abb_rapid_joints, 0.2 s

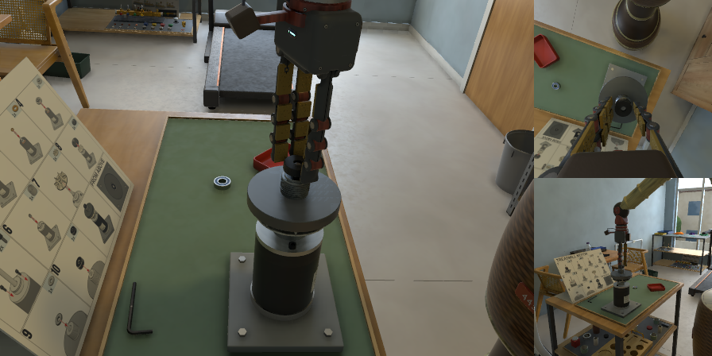R joints 10 11 24 90 0 54 163, 596 -96 272, 0 0 -100, -13 99 0, 42. Torso joints 249. Base. Camera 790 340 568, -27 -77 -57, -95 29 6
MoveAbsJ [9.8,11.2,24.1,90.1,0.2,54.3,162.9], vmax, fine, tool0;
g_MoveTo 41.7;
Set_torso [248.8];
Set_base [0.0,0.0,0.0];

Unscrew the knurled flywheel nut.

MoveAbsJ [9.8,11.3,23.5,90.8,0.3,53.8,166.8], vmax, fine, tool0;
g_MoveTo 1.8;
Set_base [0.2,-0.1,0.0];
